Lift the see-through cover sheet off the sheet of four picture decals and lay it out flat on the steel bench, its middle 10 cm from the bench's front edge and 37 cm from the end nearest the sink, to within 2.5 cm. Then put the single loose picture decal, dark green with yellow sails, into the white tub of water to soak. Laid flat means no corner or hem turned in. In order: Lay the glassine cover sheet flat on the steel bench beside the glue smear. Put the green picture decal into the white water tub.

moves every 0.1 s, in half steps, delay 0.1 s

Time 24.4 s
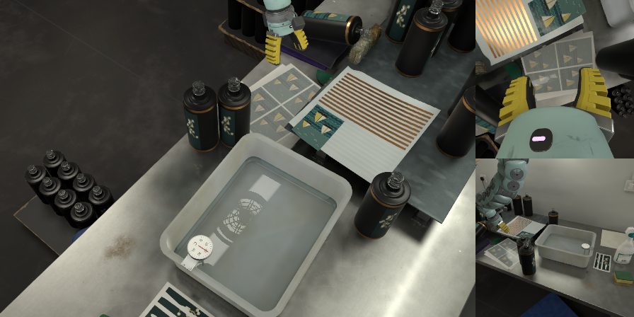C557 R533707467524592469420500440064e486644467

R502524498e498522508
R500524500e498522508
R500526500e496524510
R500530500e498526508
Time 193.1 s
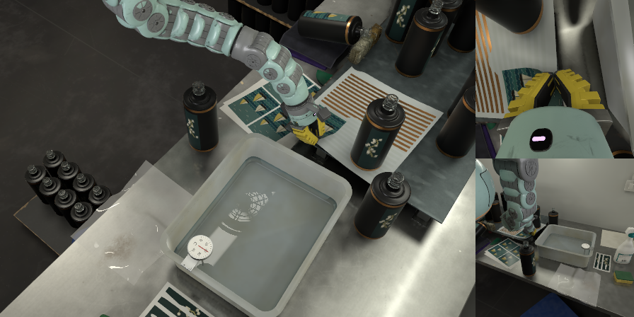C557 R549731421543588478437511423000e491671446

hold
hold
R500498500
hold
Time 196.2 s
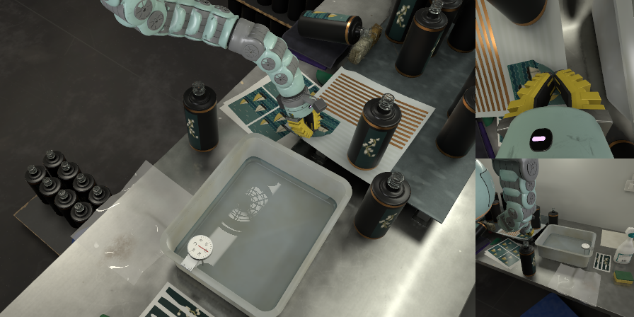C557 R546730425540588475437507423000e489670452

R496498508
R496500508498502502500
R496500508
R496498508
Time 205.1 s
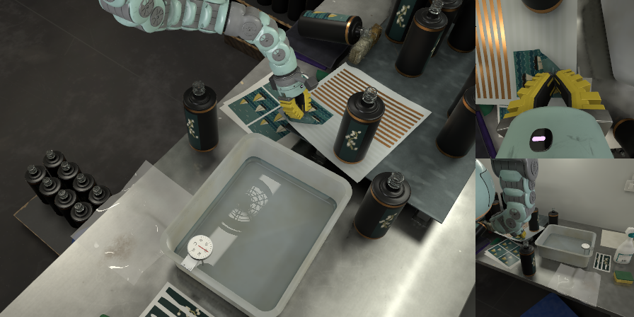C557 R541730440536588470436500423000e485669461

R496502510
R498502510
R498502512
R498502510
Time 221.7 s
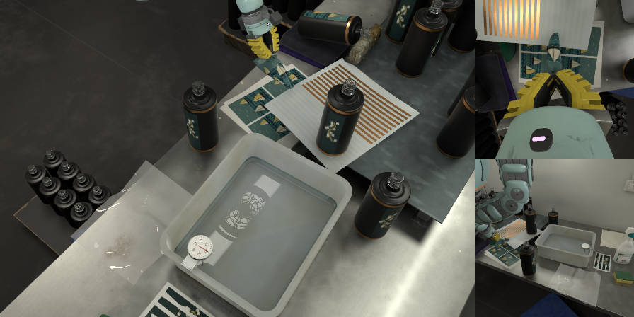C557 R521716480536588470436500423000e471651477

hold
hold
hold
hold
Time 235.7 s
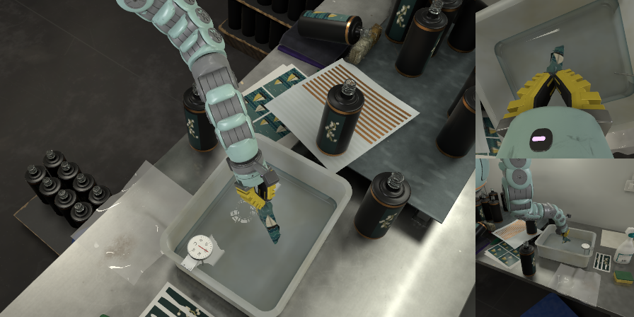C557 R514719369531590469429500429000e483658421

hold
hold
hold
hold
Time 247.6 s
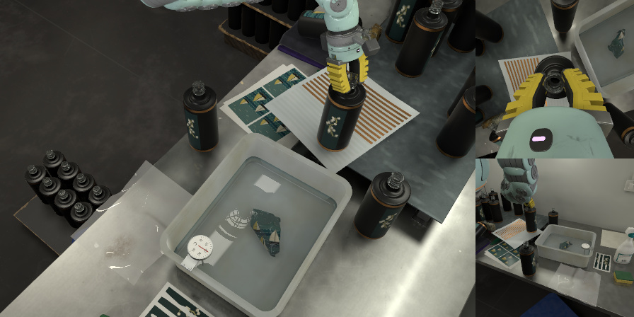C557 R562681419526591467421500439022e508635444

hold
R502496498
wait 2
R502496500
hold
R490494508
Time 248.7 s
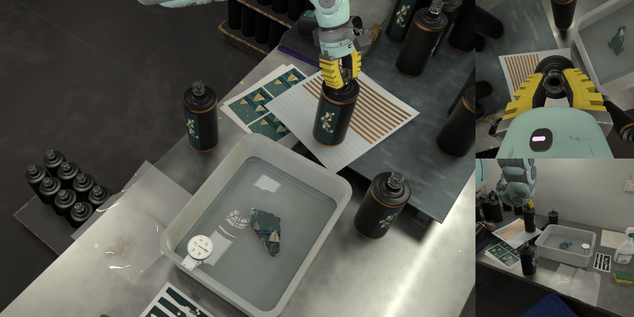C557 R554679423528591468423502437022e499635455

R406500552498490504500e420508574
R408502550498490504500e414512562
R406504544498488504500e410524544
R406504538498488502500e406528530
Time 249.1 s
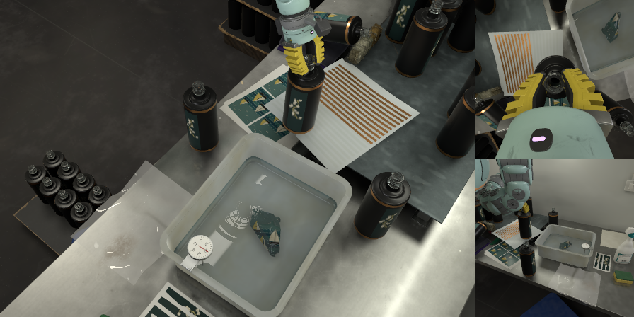C557 R535679433530591471428502431022e481638467

R412508524498490502500e408520518
R418520510498492502500e414524502
R434530500498494502500e426530488
R452542500496496502500e440528486
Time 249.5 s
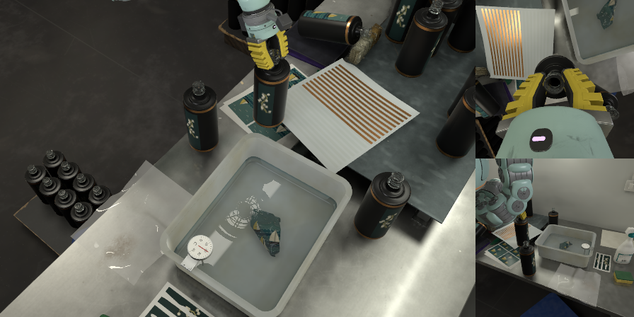C557 R517682436533590472433501426022e463643468

R468548502498498502500e456518490
R476546502e466520488
R474542500e468526482
R474536500e468520486
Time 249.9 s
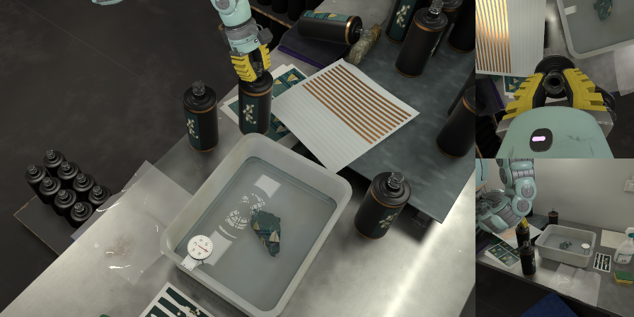C557 R510692436532590472434500425022e454648465

R470528500e466510490
R468520500e464510486
R466514500e462512480
R468512498e464506484
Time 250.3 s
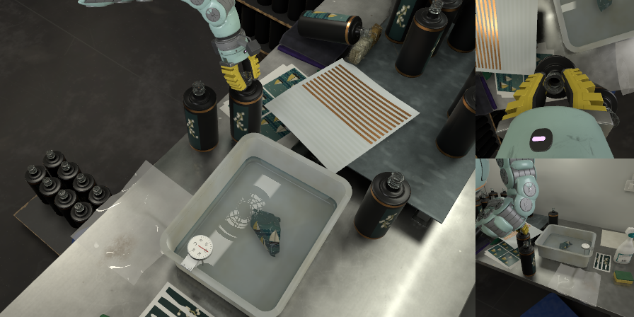C557 R504698436532590472434500425022e447651462

R480506500e480502492
hold
hold
hold
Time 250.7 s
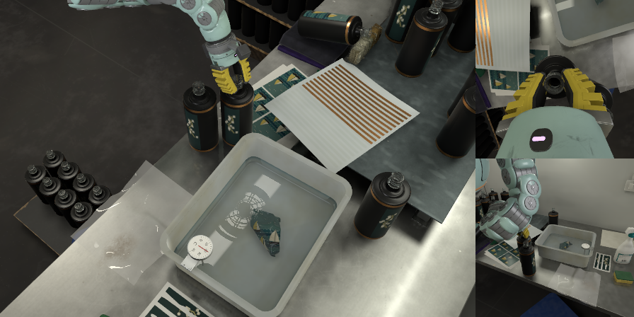C557 R500700436532591472434500425022e444651461

hold
hold
R500498500
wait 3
R500500500
R500504500
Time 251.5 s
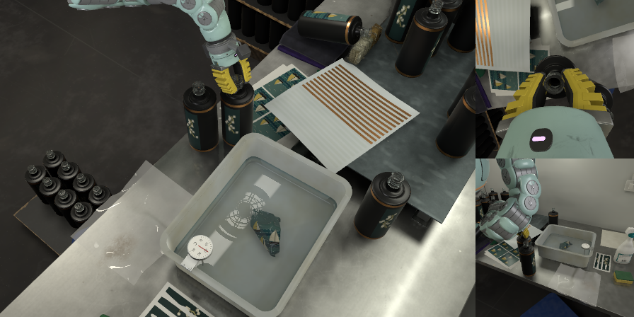C557 R500700436532590472434500425022e444651461

R500508500
R500508500
R500508500
R500506500
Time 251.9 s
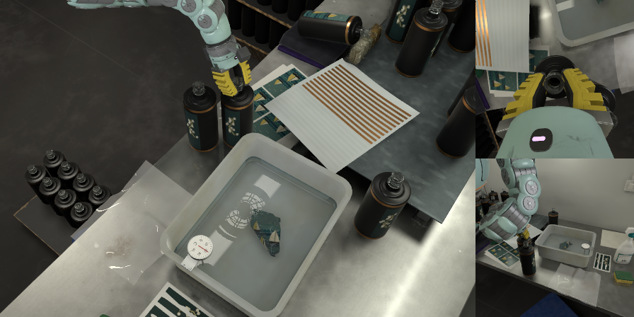C557 R500703436532590472434500425022e444652461

R500504500
R500496500
hold
hold
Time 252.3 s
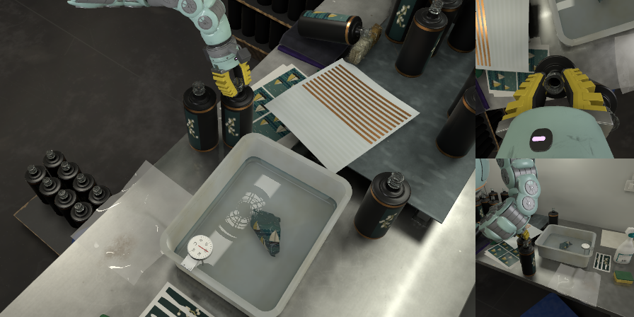C557 R500703436532591472434500425022e444652461

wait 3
R500500500
R500504500
hold
hold
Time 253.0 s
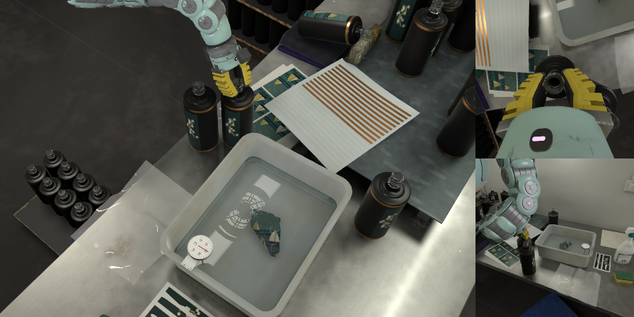C557 R500703436532591472434500425022e445652461

hold
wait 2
R500498500
hold
R500498500
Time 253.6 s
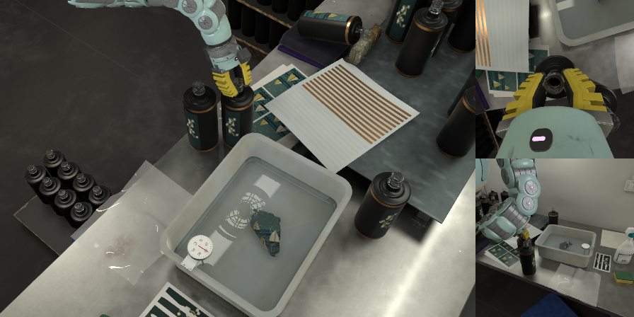C557 R500703436532591472434500425022e445652461

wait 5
R500500500500500500530
hold
hold
hold
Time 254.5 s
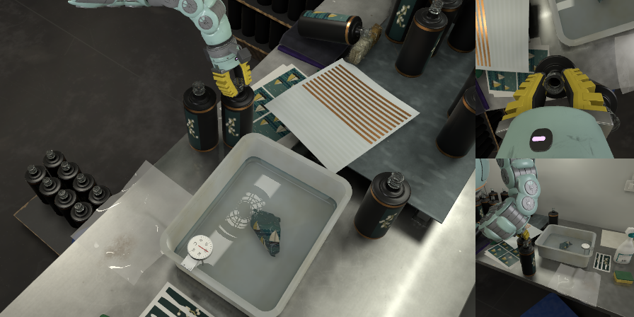C557 R500703436532591472434500425029e445652461

R500500500
hold
hold
hold
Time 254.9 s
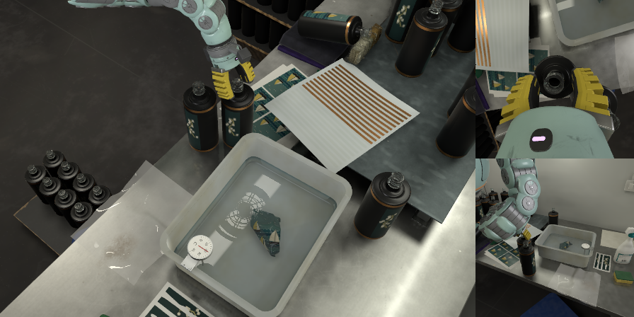C557 R500703436532591472434500425050e445652461

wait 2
R500488500
R504474500
R512464502
R524462504
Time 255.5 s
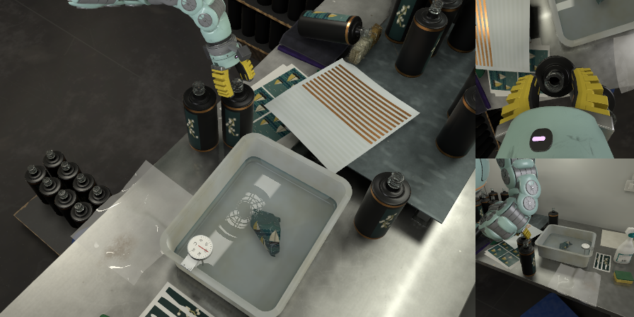C557 R501699436532591472434500425050e445650461

R550466510
R576474514500500498500e576504516
R594482518e590506514
R598488518498498498500e594502510
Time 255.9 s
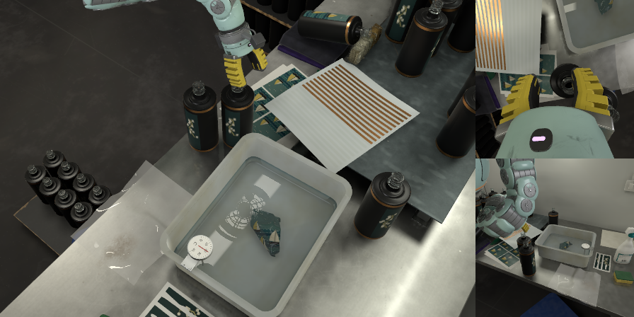C557 R513693439533590472434500425050e459651465

R602500516e594500504
R600514514e588502494
R592528512500500498500e580508484
R586536512500498496500e572514474
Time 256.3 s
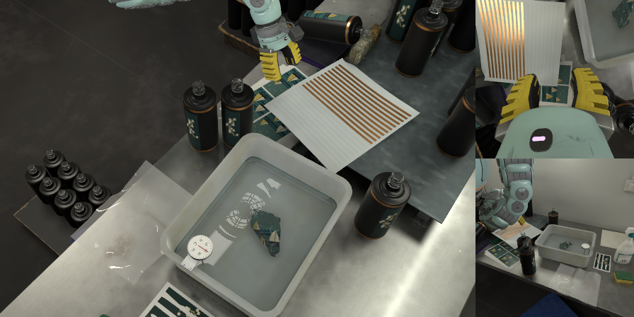C557 R533695442533590471435499424050e478651464

R578544512500498496500e566512470
R572544512e564508470
R562536510
R546528508502500498500
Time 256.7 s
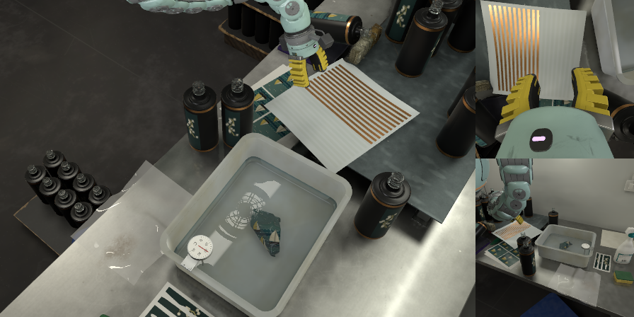C557 R549704444534589470435499424050e492653458

R530516506
hold
R500504506
hold
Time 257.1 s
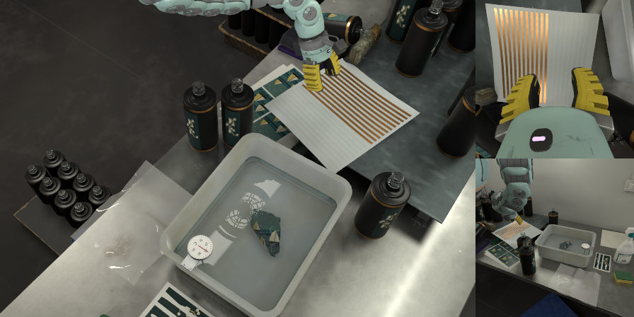C557 R554707445534589470434500425050e496652456

hold
R500504500
R500516500e498518500
R500534500e500534500
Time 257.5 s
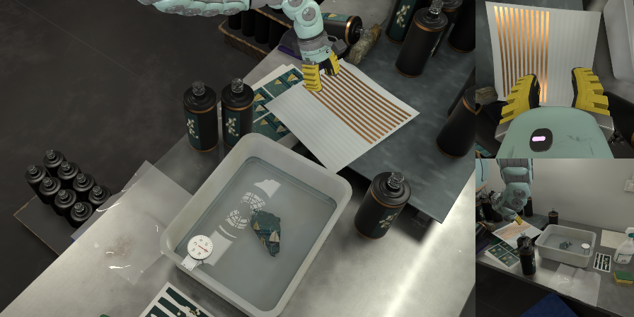C557 R554708445534589471435500424050e496654456

R500548502e500546502
R500556500e500550498
R500550500e500544498
R500542500e500538500
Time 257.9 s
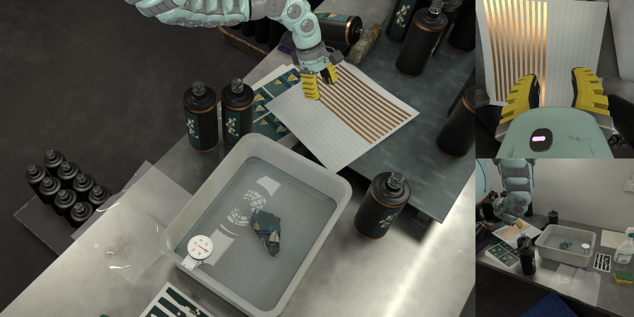C557 R554718446534589471435500424050e497663456

R500538500e498538502
R500538500e500538502
R500540500e500540502
R500538500e498544504
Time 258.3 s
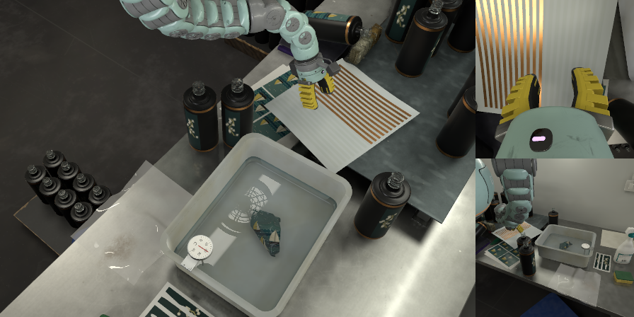C557 R554726445534589471434500424050e497671456

R500526500e498536504
Re498518502
R502500500
R502500500498500500500
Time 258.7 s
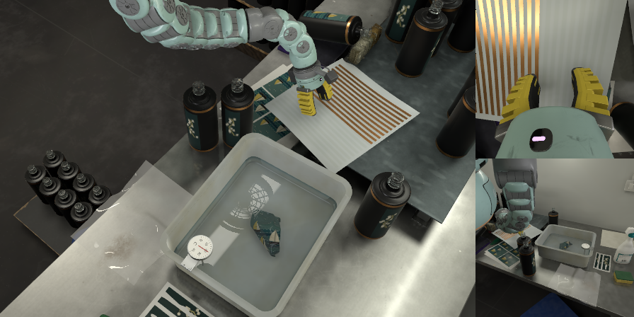C557 R554731446535589471435501424050e496676456

hold
hold
hold
R500506498
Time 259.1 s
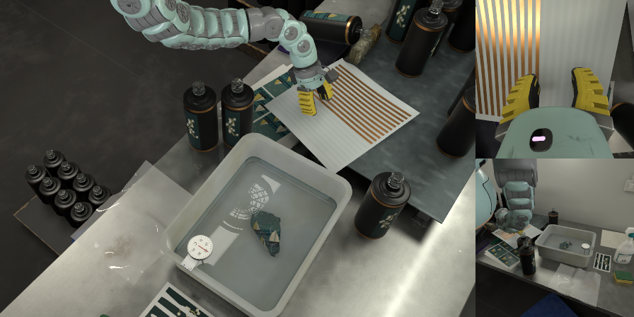C557 R554731446534589470435500424050e496676456

R500510500
R500512500
R500512500
R500512500
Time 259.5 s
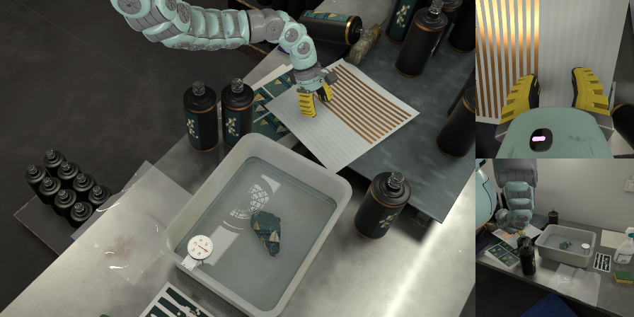C557 R554733445534589470435500424050e497677456

R500512500
R500512500
R500512500
R500512500
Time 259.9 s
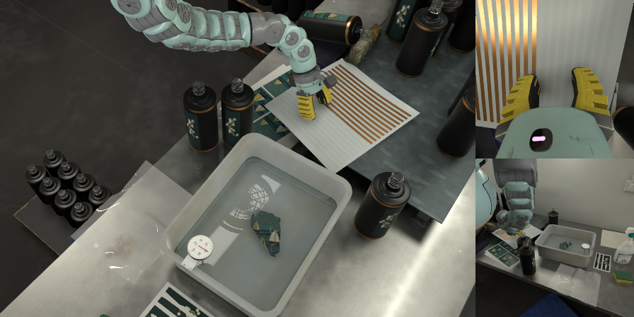C557 R554735445534589470435500424050e497677455

R500500500
R500500500500500500497
hold
hold
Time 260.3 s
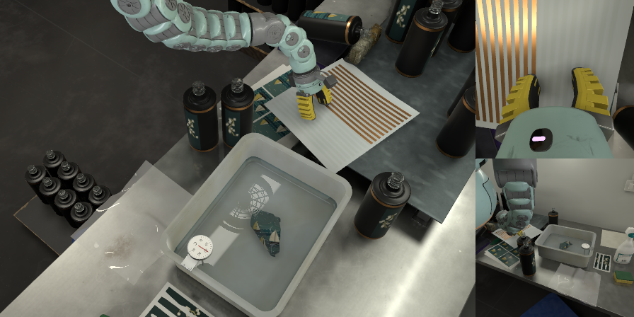C557 R554735446534589470435500424050e497677455

hold
hold
R500502500
R500504500
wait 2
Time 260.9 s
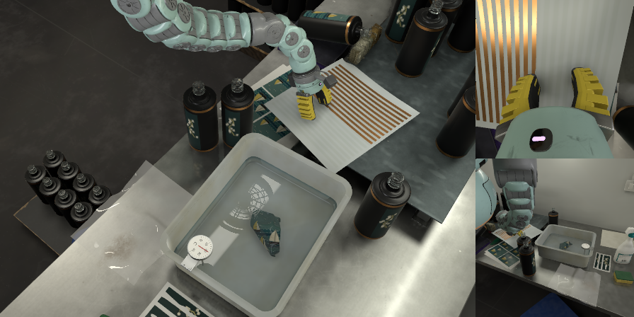C557 R554735446534589470435500424050e497677455

hold
R500504498
R502504494502498500500
R502504488502496500500
R504504484
R504504484500496498500
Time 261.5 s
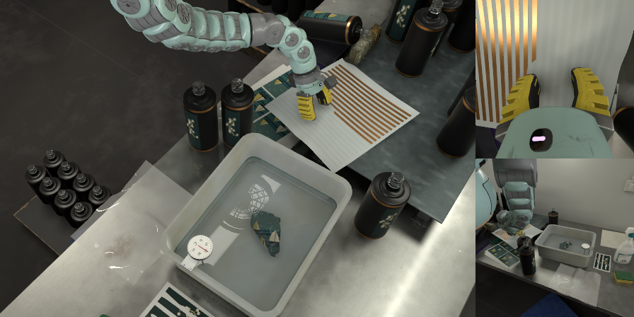C557 R554735444535589471436500423049e497677454

R502504486500494500500
R500504486500494500500
R502504486500496500500
R502504486500496500500
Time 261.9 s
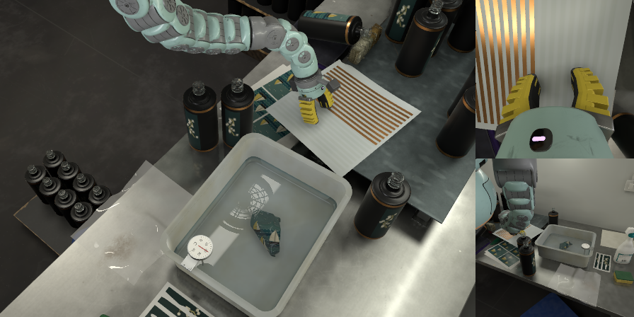C557 R555735442536589472438500421049e497678452

R502506486500496500500
R502506486500496500500
R502506486500496500500
R502504486500494500500
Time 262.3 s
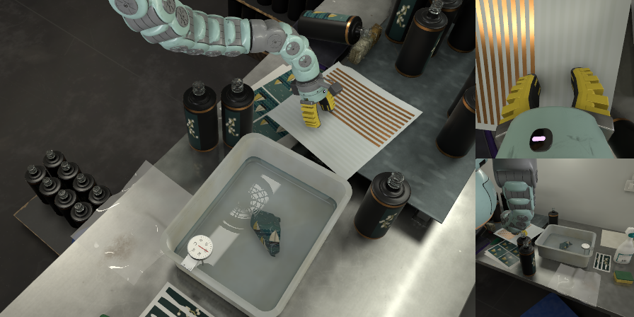C557 R556735439537589473440500420049e498678450

R502506486500494500500
R504506486
R504506486500496500500
R502506486500494500500
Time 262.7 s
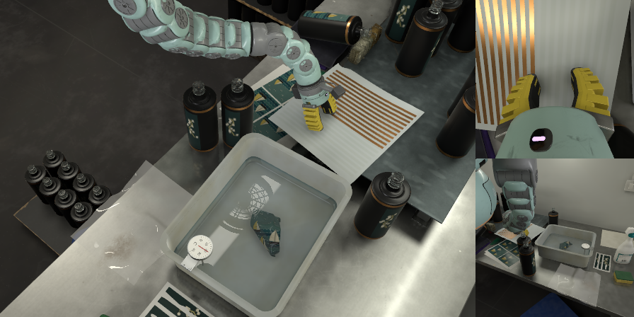C557 R558735436538589474443500418049e498678448

R504506488
R506506490502496502500
R506506490502496502500
R506504490500496500500
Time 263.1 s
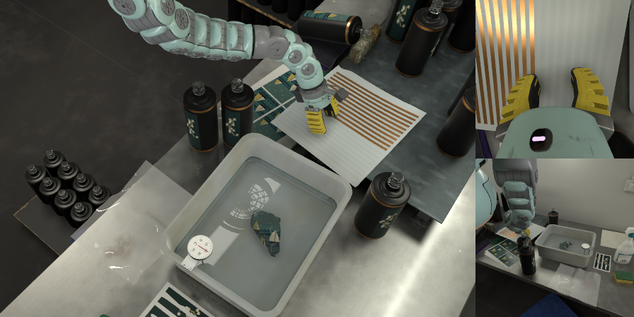C557 R559735434538589476446500416049e500677446

R508504492500496500500
R510504492500494500500
R510504490500494500500
R510504490
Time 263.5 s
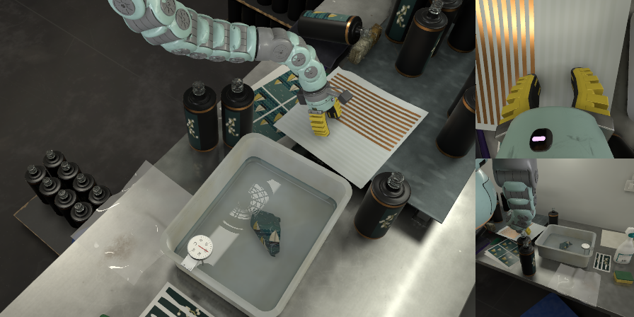C557 R561735432539589477449500414049e502677444

R510504492500496500500
R510504492500494500500
R508504492
R508504492500496500500
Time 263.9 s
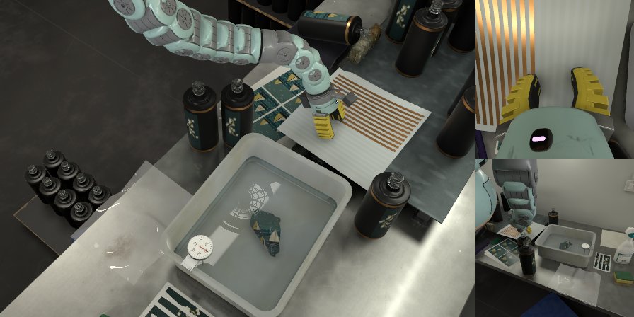C557 R563735431540589478451500413049e504676442

R510504492500496500500
R510504492500494500500
R510504490
R510504490500496500500
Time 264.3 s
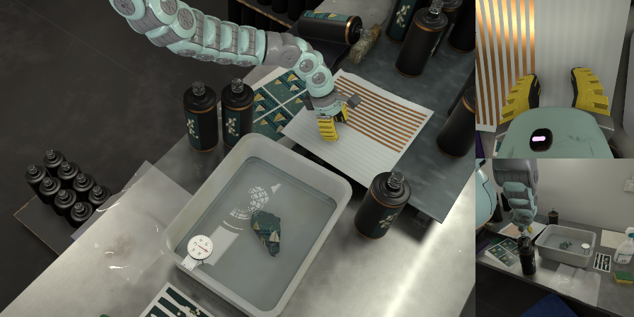C557 R565735429541589479454500411049e506675439

R510504490500494500500
R510504492
R508504492500496500500
R506504494500496500500
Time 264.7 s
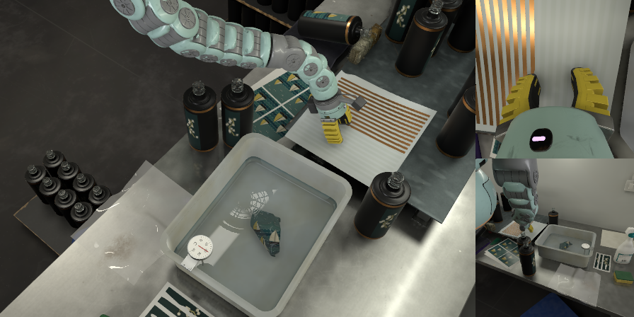C557 R568735427541589480457500410049e508673436

hold
R500504498
hold
hold
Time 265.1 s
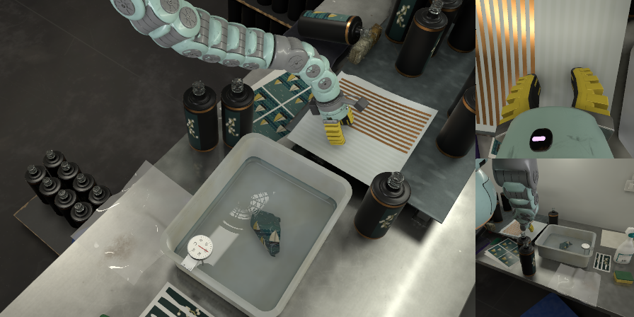C557 R569735426542589481458500409049e509673435

R500504502
R504504506
R508504510
R510504512
R510504514
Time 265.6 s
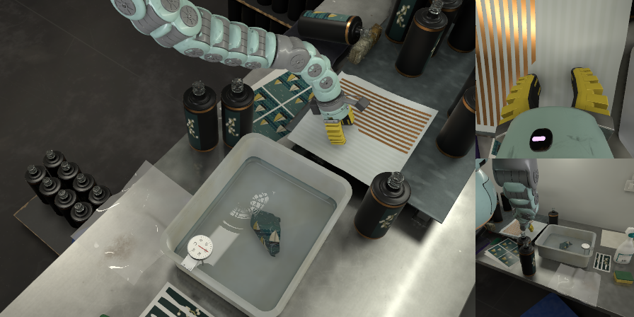C557 R569736427541589480458500409049e511671435

R510504516502500500500
R512502518
R510502518
R506502514
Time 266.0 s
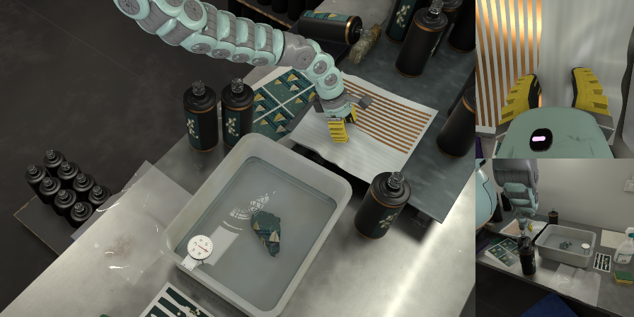C557 R571735429541589481458500409050e514668436

hold
hold
hold
R500482504502500500537
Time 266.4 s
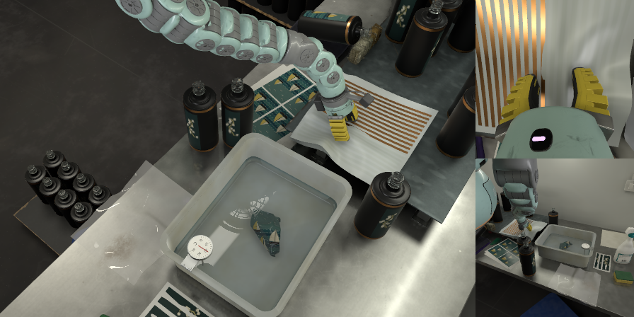C557 R572735429541589480458500409051e515668436

R498462508
R490442508
R482430508e462488532
R480432504500500500500
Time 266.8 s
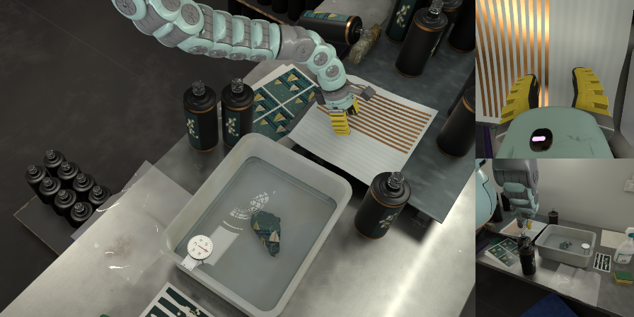C557 R571726431541589481458501409059e509668440

R488446500
R492472500
hold
R498498502
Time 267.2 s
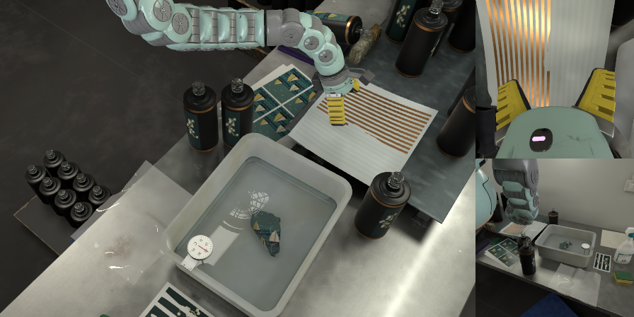C557 R568717431542589481458501409087e506665444

hold
hold
hold
R500494500
R500482500e500482500
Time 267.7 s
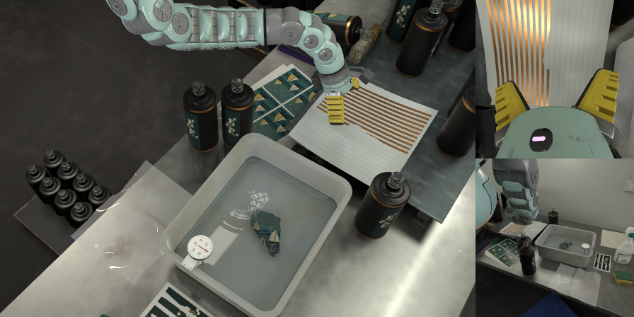C557 R568717432541589481458500409087e506665444

R500466500e500466500
R502452498e500454500
R500444498e500450502
R500446500e500450502
